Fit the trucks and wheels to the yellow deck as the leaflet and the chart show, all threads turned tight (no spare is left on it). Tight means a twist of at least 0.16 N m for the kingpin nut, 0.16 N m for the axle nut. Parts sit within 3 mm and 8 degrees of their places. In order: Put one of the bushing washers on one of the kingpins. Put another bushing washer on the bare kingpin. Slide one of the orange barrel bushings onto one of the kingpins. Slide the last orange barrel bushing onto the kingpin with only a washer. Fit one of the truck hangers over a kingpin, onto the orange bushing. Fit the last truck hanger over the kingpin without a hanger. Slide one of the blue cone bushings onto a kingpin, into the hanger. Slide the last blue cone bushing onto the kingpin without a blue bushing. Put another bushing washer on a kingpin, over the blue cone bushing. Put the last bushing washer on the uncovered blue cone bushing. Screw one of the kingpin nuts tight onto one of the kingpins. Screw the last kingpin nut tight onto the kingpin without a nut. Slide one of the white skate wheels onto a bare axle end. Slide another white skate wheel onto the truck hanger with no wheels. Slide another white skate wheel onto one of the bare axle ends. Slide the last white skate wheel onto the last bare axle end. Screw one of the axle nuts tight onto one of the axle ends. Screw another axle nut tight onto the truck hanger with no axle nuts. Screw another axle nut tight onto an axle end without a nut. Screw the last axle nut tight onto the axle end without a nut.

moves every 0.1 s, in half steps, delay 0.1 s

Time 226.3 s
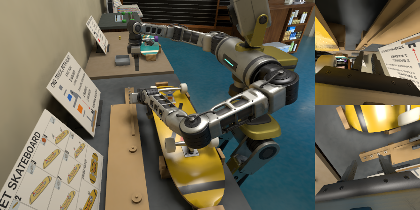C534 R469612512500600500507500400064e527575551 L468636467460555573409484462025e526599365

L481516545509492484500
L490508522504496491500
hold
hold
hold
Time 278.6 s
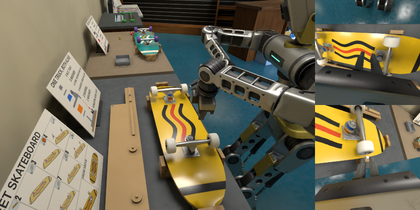C534 R542628483437568538486442581012e569572532 L538611399501595530496530405019e589563331

R489506502
R488500499
R490500498
R491500499
hold
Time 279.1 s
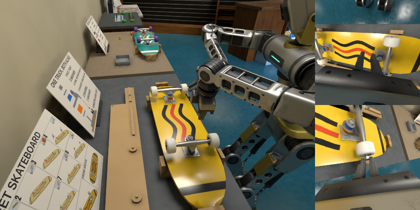C534 R540630484437568538486443581012e570570532 L538611398501595530496530405019e589563331

hold
hold
R496500499
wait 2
R496502499482498497500
R497502498465498495500
R495502497450498492500
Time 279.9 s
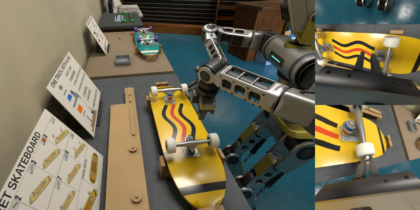C534 R539630484438569537486443581012e571570534 L538611398501595530496530405019e589563331

R495502497444498490500
R495502497442500489500e567514586
R497502498444500490500
R497502498454500493500
R497500498467500494500
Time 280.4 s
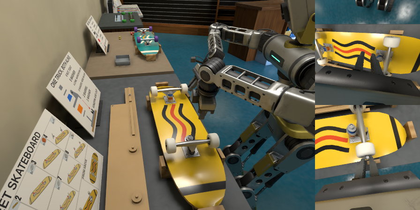C534 R539630483445583499482488598012e586574555 L538611399501595530496530405019e589562331

R500500500484502499500
R504500501
R504500501500500500500
hold
hold
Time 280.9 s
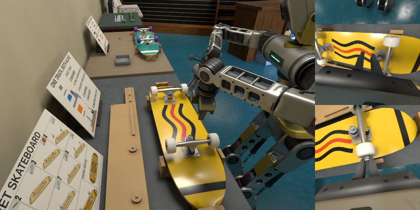C534 R539630483447583483482508598012e592576560 L538611398501595530496530405019e589562331

R500500500500500500500
hold
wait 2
R502500501500500500510
R502500501500500500504
hold
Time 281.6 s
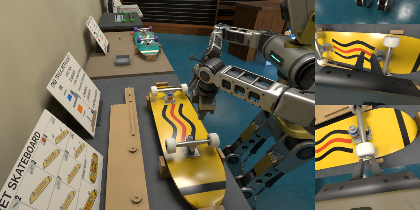C534 R539630483447583483482509598020e592576560 L538611398501595530496530405019e589562331

hold
hold
R497500501507500490500
R496500502518500478500
R497500501532500464500
R499502502544502450500
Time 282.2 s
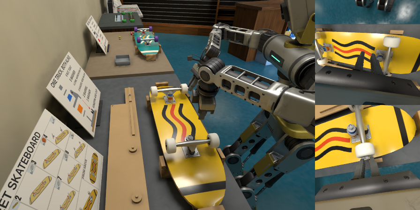C534 R539630483453588488482504598016e589574558 L538611399501595530496530405019e589562331

R498502499548506445500
R499504497545510449500
R500524500531508466500
R498552506
R495552514e501518503
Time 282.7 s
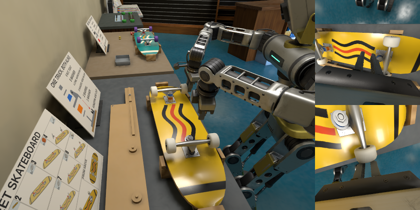C534 R539631483492597523483476596017e571569535 L538611398501595530496530405019e588562331

R493522517
R494474508
R497438498
R499444487
R503476482501500503500
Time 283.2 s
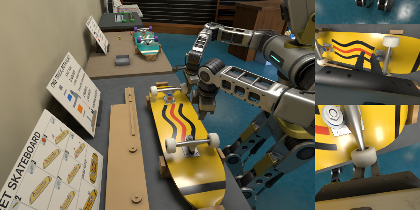C534 R538634485495597525482475595018e572569536 L538611398501595530496530405019e589562331

R501526491
R498564506
R498560513
R496528517
R498478506e506482509
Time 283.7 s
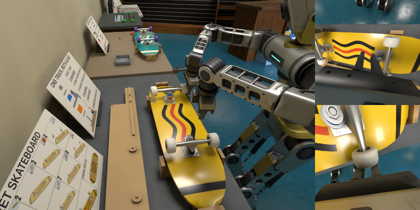C534 R538637485494596526483473595017e571571535 L538611399501595530496530405019e588562331

R499438494
R500444486
R503476482
R501526491
R499564504
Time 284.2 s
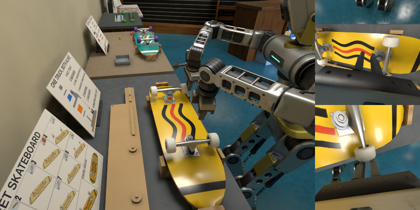C534 R539629483494597525483474595017e571567535 L538611398501595530496530405019e589562331

R498560513
R496530517
R497476508
R499436494
R501442484
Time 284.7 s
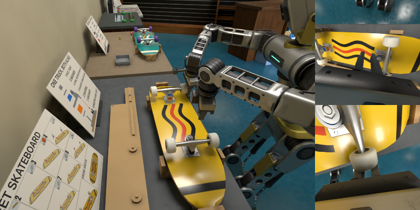C534 R538636486495597525482474595018e572571536 L538611398501595530496530405019e589563331

R503476482e495480487
R501528491
R497564505
R498562513
R496532517
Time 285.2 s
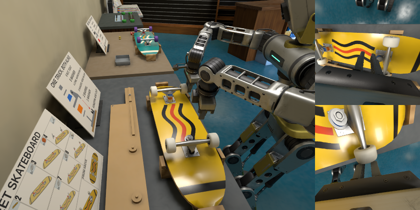C534 R538634485494596526483473595019e571569535 L539611399501595530496530405019e588562331

R498478506
R499438494
R501442484
R502476480
R501526491
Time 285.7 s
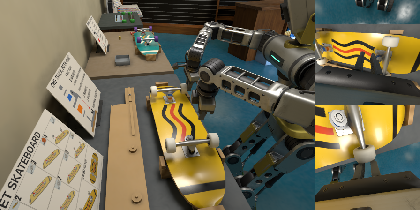C534 R538630484494597525482474595016e572567535 L538611398501595530496530405019e589562331

R499566504e497528498
R498560513e503522509
R496530517
R496506512
hold
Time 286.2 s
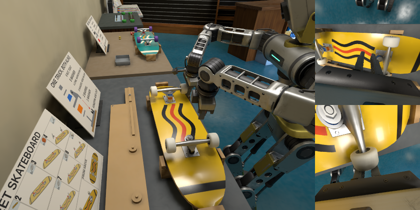C534 R538638486494597525483474595017e572570536 L538611399501595530496530405019e588562331

hold
R499466497
R500434490
R501446481
R503486482
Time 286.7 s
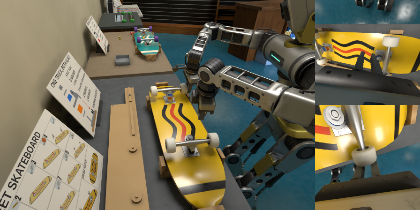C534 R538634485495597525482475595018e572568536 L538611398501595530496530405019e589562331

R500536493
R499568504
R498556513
R497522515
R498468503e505476506
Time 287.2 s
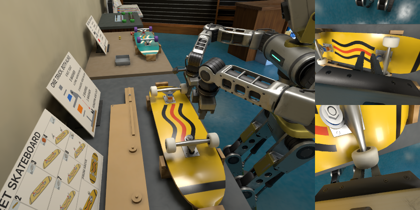C534 R538637485494596526484473595018e571571536 L539611399501595530496530405019e588562331

R500436490
R503448482
R503484482
R500536493
R498566506
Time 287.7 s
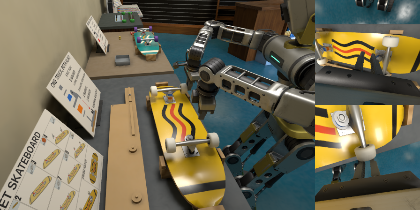C534 R539629483494597525483474595017e571566535 L538611398501595530496530405019e589563331

R498554513
R497522515
R498470503
R500436493
R501448484
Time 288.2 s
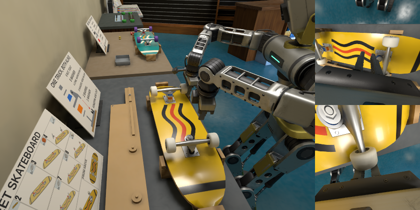C534 R538637486494597525483474595017e572570536 L538611398501595530496530405019e589563331

R503486482
R500536493
R499568504e497524498
R496554512e503520509
R497524515e507512515
